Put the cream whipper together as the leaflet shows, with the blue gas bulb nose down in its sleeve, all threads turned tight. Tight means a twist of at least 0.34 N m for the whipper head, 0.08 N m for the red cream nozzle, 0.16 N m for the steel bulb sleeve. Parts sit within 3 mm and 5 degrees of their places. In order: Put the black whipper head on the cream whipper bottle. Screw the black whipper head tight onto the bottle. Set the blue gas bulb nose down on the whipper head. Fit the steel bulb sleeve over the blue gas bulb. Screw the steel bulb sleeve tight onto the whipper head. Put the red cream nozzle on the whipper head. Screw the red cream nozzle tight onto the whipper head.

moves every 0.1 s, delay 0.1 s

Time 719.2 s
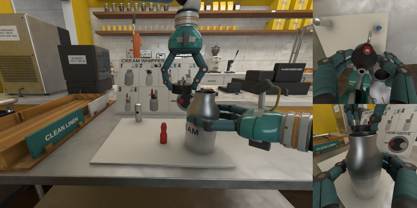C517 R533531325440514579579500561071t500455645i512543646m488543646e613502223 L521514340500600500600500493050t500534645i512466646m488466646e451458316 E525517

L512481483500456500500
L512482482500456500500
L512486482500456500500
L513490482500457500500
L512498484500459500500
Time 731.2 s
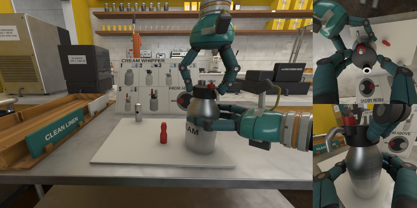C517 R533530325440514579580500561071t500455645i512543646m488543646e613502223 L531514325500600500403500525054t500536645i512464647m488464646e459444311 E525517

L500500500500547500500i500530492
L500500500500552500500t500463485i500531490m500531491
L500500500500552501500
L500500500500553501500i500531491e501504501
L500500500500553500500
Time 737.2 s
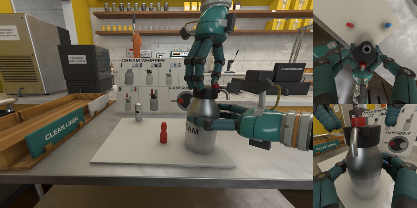C517 R533530325440514579579500561071t500455645i512543646m488543646e613502223 L532512325500600500571501570072t500545646i512456647m488456646e458449313 E525517

L500508500500485500500
hold
hold
hold
L500500500500500500500t500495500i500505500m500505500
hold
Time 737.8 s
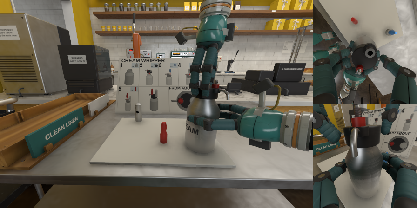C517 R533530325440514579579500561071t500455645i512543646m488543646e613502223 L532514325500600500557501582072t500545646i512456647m488456646e458450313 E525517

Li500505500m500505500
Lt500495500i500505500m500505500
Lt500495500i500505500m500505500
Lt500495500i500505500m500505500
Lt500495500i500505500m500505500
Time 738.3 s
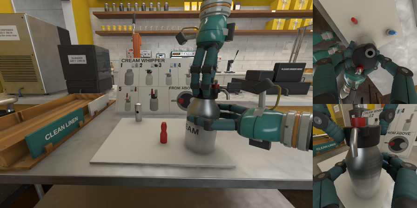C517 R533530325440514579579500561071t500455645i512543646m488543646e613502223 L532514325500600500557500582057t500538646i512464647m488463646e458450313 E525517

L500500500500501500500t500499500i500505500m500505500
L500500500500510500500t500492498i500505499m500505499
L500500500500521500500t500477494i500516497m500516497
L500500500500535500500t500464487i500526493m500526493
L500500500500546500500t500462485i500529492m500528492
L500500500500552500500t500461484i500530491m500530491e500502500
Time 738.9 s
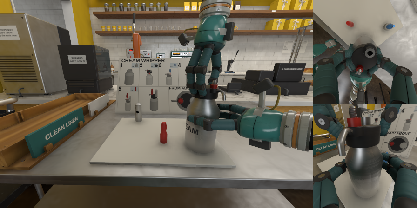C517 R533530325440514579580500561071t500455645i512543646m488543646e613502224 L532515325500600500578500562051t500535645i512466646m488466646e458452313 E525517

L500500499500553500500
L500500499500553500500t500462485
L499500499500553501500
L499500499500553501500
L499500499500553500500
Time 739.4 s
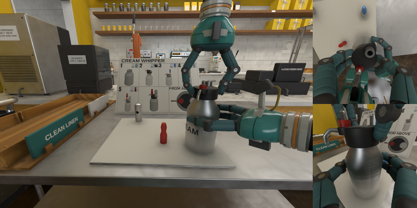C517 R533530325440514579580499561071t500455645i512543646m488543646e613502223 L532515325500600500596500471050t500534645i512467646m488466646e458454314 E525517

L498500499500553500500
L498500500500553501500
L499500500500553501500
L499500500500553501500
L498500500500552500500
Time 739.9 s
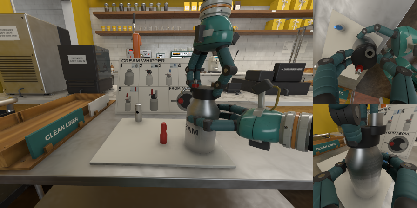C517 R533530326440514579580499561071t500455645i512543646m488543646e613502223 L532515325500600500529500404050t500534645i512467646m488466646e458457314 E525517

L498500500500553500500e498500500
L498500500501553500500
L498500501501553501500
L498500501500553501500
L499500501500550500500
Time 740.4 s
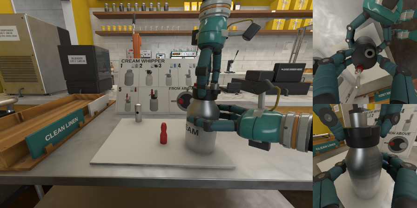C517 R534532327440514579579499561071t500455645i512543646m488543646e614503226 L532516327500600500437500422050t500534645i512467646m488466646e458460316 E525517

L499500501500540500500
L498500501500528500500
L499500501500516500500
hold
hold
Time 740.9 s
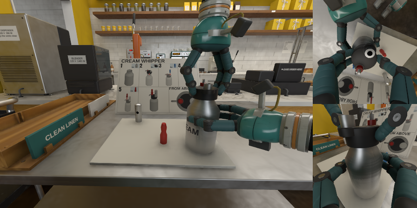C517 R534531327440514579579499561071t500455645i512543646m488543646e614503225 L532516327500600499403500475050t500534645i512467646m488466646e458461316 E525517

hold
L499500501501499500500t500480495i500516497m500516497
Lt500501500i500501500m500501500
L499500501500499500500t500502500i500499500m500499500
Lt500503500i500498500m500498500
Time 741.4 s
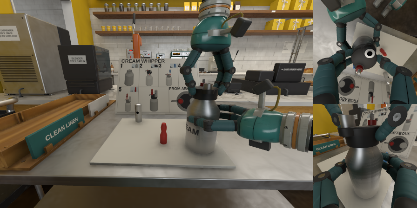C517 R534531327440514578579500561071t500455645i512543646m488543646e614503225 L532516327500600500403500475053t500535645i512465647m488465647e458461316 E525517

Lt500503500i500497500m500497500
L500500501500498500500t500508500i500493500m500493500
L500495500500490500500t500508500i500491500m500491500
L500489500500480500500m500494500
L501484500500466500500i500497500m500498500
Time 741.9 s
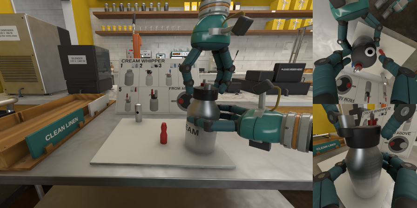C517 R533531325440514579579500561071t500455645i512543646m488543646e613503223 L531514325500600500406500466069t500543645i512457647m488457647e457460315 E525517

L501483500500454500500
L501489499500449500500
L500496499500448500500e500492499
L500500500500447500500e500492499
L501499500500447500500
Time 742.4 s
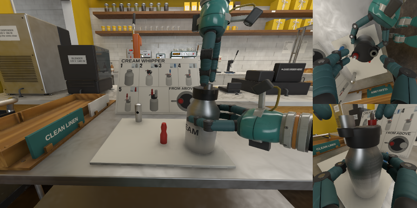C517 R533531325440514579579500561071t500455645i512543646m488543646e613502223 L531508325500600500465500406072t500545645i512455647m488456647e458455314 E525517

L501499500500447500500
L501500500500447500500
L501500500500447500500
L500500500501447500500
L500501501501447500500
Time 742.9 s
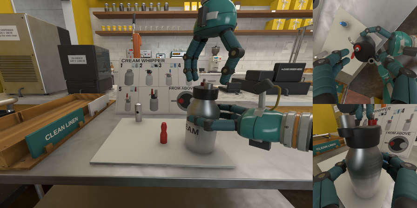C517 R533530325440514579579500561071t500455645i512543646m488543646e613502223 L532508325500600500559500419072t500545645i512455647m488456647e458452313 E525517

L500501501500447499500
L501500501500447499500e500492498
L500499500500447500500
L500499500500447500500
L500500501500448500500
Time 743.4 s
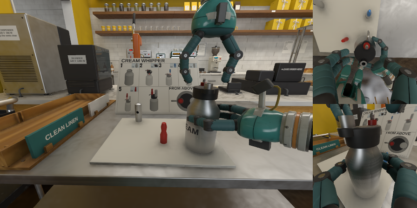C517 R533530325440514579579500561071t500455645i512543646m488543646e613502223 L532508325500600500600500504072t500545645i512455647m488456647e458449312 E525517

L500500501500447500500
L500501500500447500500
L500500500500447499500
L500500501500447500500e500490496
L499500501500447500500
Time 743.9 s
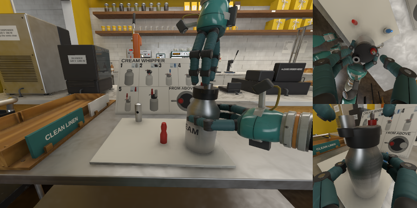C517 R533530325440514579579500561071t500455645i512543646m488543646e613502223 L532508325500600500552500585072t500545645i512455647m488456647e458446312 E525517

L500500500500447500500
L499500500500447500500
L500500500500447500500
L500500500500447500500
L500502499500447500500
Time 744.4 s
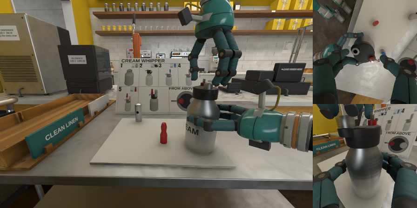C517 R533530325440514579579500561071t500455645i512543646m488543646e613502223 L531508325500600500458500591072t500545645i512455647m488456647e459442310 E525517

L500509500500448499500
L500515500500449499500
L499516500500459500500
L500513499500472500500
L500508500500485500500
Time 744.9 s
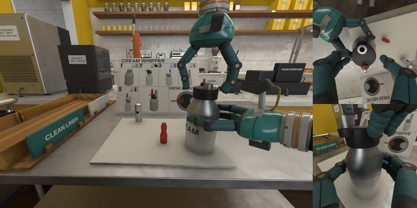C517 R533530325440514579579500561071t500455645i512543646m488543646e613502223 L531514325500600500404500528072t500545645i512455647m488456647e460440309 E525517

L500503500
hold
hold
L500500500500500500500t500494501i500505500m500505500
L501500500
Li500505500m500505500
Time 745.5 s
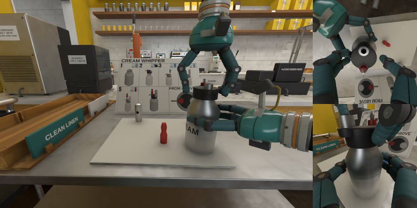C517 R533530325440514579579500561071t500455645i512543646m488543646e613502223 L531515325500600500402500519068t500542645i512457647m488458647e460441309 E525517

Lt500495500i500505500m500505500
Lt500495500i500505500m500505500
Lt500495500i500505500m500505500
Lt500495500i500505500m500505500
L500500500500501500500t500499500i500501500m500501500
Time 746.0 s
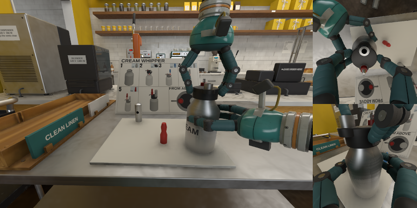C517 R533530325440514579579500561071t500455645i512543646m488543646e613502223 L531515325500600500402500519055t500536646i512463647m488464647e460441309 E525517

L500500500500509500500t500485496i500511498m500511498
L500500500500520500500t500471490i500522495m500522495
L500500500500533500500t500462484i500530491m500530491
L500500500500543500500
L500500500500549501500t500463485i500532491m500531491e499503501
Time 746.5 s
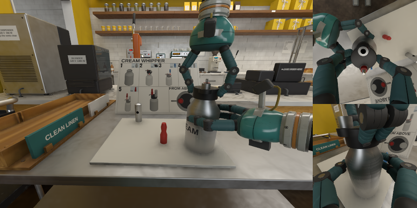C517 R533530325440514579580500561071t500455645i512543646m488543646e613502223 L531515325500600500415500553051t500533645i512465646m488465646e459442310 E525517

L500500500500551501500
L501500499500550500500
L500500500500551500500
L500500500500551501500
L500500499500550501500
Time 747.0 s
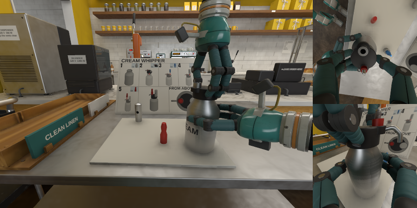C517 R533530325440514579580499561071t500455645i512543646m488543646e613502223 L532515325500600500492500600050t500532645i512465646m488465646e459445311 E525517

L500500499500551500500
L500500499500551500500
L500500499501550500500
L499500499501551500500
L499500499500551500500
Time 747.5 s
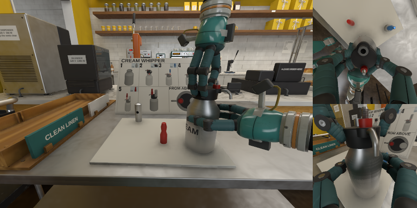C517 R533530325440514579580499561071t500455645i512543646m488543646e613502223 L532515325500600500575500566050t500533645i512465646m488465646e459450312 E525517

L499500499500551500500
L499500499500550501500e500501500
L499500500500551501500
L499500500500551500500
L499500500500550500500
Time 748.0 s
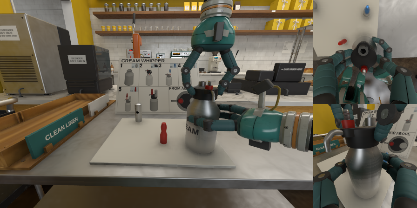C517 R533530326440514579580499560071t500455645i512543646m488543646e613502223 L532515325500600500598500478050t500533645i512465646m488465646e459452313 E525517

L498500500500550500500
L499500500500551500500
L499500500500551500500
L499500500500551500500
L499500500500550501500
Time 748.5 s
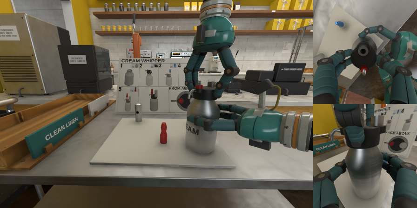C517 R533530326440514579580500560071t500455645i512543646m488543646e613502223 L532515325500600500541500409050t500533645i512465646m488465646e458455314 E525517

L499500501500551501500
L499500501500550500500
L499500501500548500500e498499500
L499500501500539500500
L499500500500528500500
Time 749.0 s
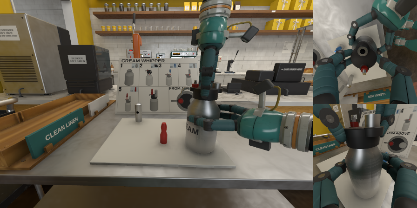C517 R533530326441514579580500560071t500455645i512543646m488543646e613502224 L531515325500600500455500411050t500532645i512465646m488465646e458457314 E525517

L500500500500515500500
hold
hold
hold
Rt500531495i500475496m500475496 Lt500472491i500525494m500523494
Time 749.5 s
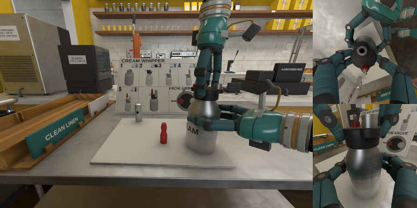C517 R534531326442514581581499558071t500454645i512543646m488543646e614500225 L532515325500600500442500419050t500532645i512464647m488466646e458457314 E525517

R497500499500496499500t500511500i500491500m500491500 Lt500490498i500509499m500508499
Rt500499500i500501500m500501500 Lt500501500i500499500m500499500
Rt500498500i500502500m500502500 Lt500502500i500498500m500498500
Rt500497499i500503500m500503500 Lt500503500i500498500m500497500
R498499498t500497500i500504500m500503500 L499499500t500504500i500497500m500496500
R502498494500499501500t500492500i500510500m500510500 L500495500t500511500i500492500m500491500
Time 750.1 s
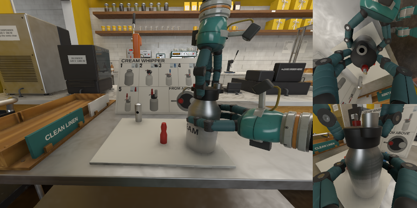C517 R533531326441515579580499560078t500451645i512546646m488546646e613501224 L531515325500600500440500420056t500535645i512461647m488463647e457457314 E525517

R507497489t500494500m500511500 L500489500i500493500m500494500
R514496482t500496500i500506500m500507500 L500483499t500507501i500497500
R518495477m500502500 L500479499
R515496480m500499500 L501481500
R510497486 L501486500
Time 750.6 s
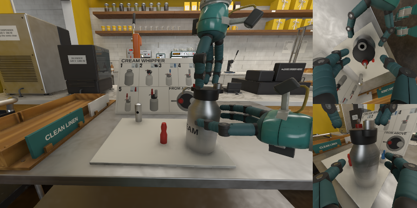C517 R539529318440514579579499561093t500445645i512555646m488556646e618502215 L531509325500600500440500420072t500546646i512455647m488456647e457454314 E525517

R504498493 L500493500
hold
R500500500
hold
hold
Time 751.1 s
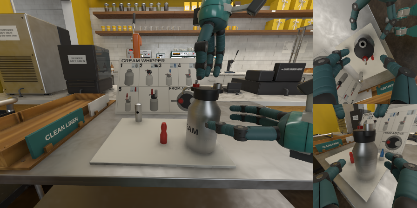C517 R541528314440514579579499561093t500445645i512555646m488555646e619502210 L531505325500600500440500420072t500546646i512456647m488456647e458452313 E525517

hold
R503496501t500508500i500491500m500490500 L496502504500495500500t500492500i500508500m500508500
R508492503500498501500t500512500i500488500m500487500 L491503508500488500500t500489500i500512500m500512500
R515491507500497501500i500488500m500487500 L484505514500479500500t500489500i500512500m500512500
R523493510500497500500t500507500i500488500m500487500e487535486 L479506518500472500500t500496499i500504499m500504499
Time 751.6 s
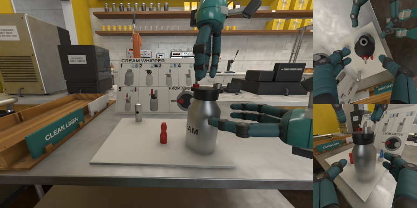C517 R543526315439514578578499562081t500450645i512549646m488548646e619505208 L530505326500600500447500415061t500540646i512461647m488462647e456452314 E525517

R527497516501495500500t500504500i500488500m500488500e483532497 L473505523500466500500t500483496i500513498m500513498
R528508523501494501500t500504500i500488500m500488500e477532509 L469505527500460500500t500494498i500504499m500504499
R523520529501493501500t500506500i500494500m500495500 L466506529500456500500t500482495i500514497m500514497
R515526534501493501500t500511500i500495500m500495500 L466504530500455499500t500506502i500497501m500496501
R503529536501494501500t500504500 L465504530500455500500
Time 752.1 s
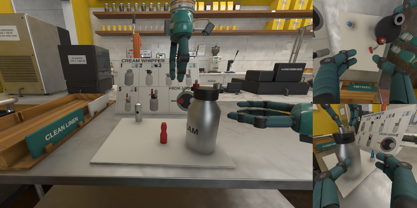C517 R556529325432513572572500569056t500459645i512533647m488532646e608523209 L515508339500600500510500400034t500525643i512473645m488474645e444453315 E525517

R494530537501494500500t500515497i500486497m500487497 L465505530500455500500
R487525536501494500500t500505500i500498500m500498500 L466507529500456500500
R483519534500495500500t500514497i500490498m500491498 L466508529500455500500
R484513526500497500500t500498502i500504502m500505502 L467513528500455500500i500499500e486502499
R488507516500498500500t500497501i500504501 L470518526501456500500
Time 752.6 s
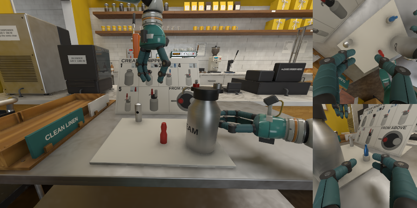C517 R552542343423510563563500578035t500473644i512525646m488525645e589524233 L496511355500600499581500441045t500532646i512470647m488469646e433455315 E525517

R494504508 L475522521501458500500
R498502504i500503500 L480527516500460500500
L487525511500468500500
L494518506500478500500
L498510502501488500500
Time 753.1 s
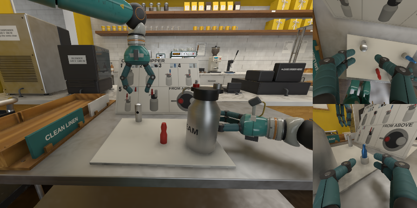C517 R549544348422510561562500579042t500470645i512529647m488529647e583521240 L484524365500600499599500511046t500532646i512469647m488469646e429459316 E525517

hold
L500501500
hold
hold
R499500500 L500501500
R496501502 L501504500
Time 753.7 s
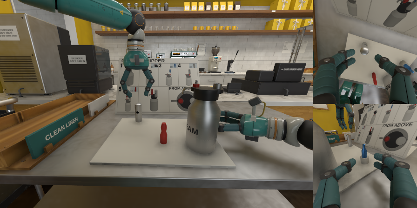C517 R549544348422510562562500579042t500470645i512529647m488529647e583522240 L484526366500600500598500521046t500532646i512469647m488469646e429460316 E525517

R491502505 L501509500
R485503509 L501516500
R481504513 L501520500
R482502514 L501521500
R484501512 L501518500
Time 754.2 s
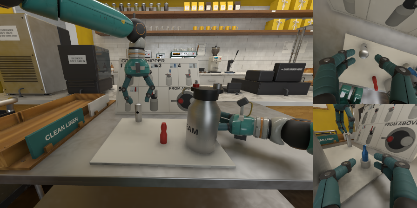C517 R542546352422510561562500579042t500470645i512529647m488529647e578520244 L484533366500600500598500521046t500532646i512469647m488469646e429463316 E525517

R489501508 L501513500
R494501505 L500507500
hold
L500501500
hold
